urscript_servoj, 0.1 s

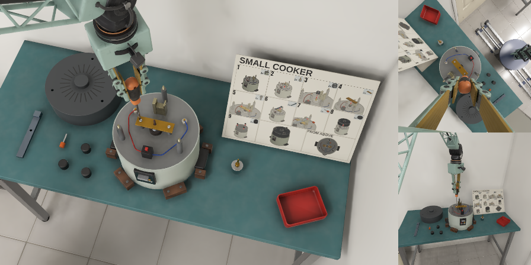R joints 27 32 93 -2 54 112, 731 -369 1122, -1 -2 -100, -67 75 0, 32. Torso joints 146. Base. Camera 168 -679 2141, 43 10 -90, 24 -97 0
servoj([0.4752, 0.5643, 1.6314, -0.0265, 0.9503, 1.9537])
rq_move(209)
set_torso([0.146])
set_base([0.000, 0.000, 0.0000])

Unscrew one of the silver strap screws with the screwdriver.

servoj([0.4762, 0.5655, 1.6304, -0.0267, 0.9497, 1.9517])
rq_move(255)
set_base([0.000, 0.000, 0.0001])
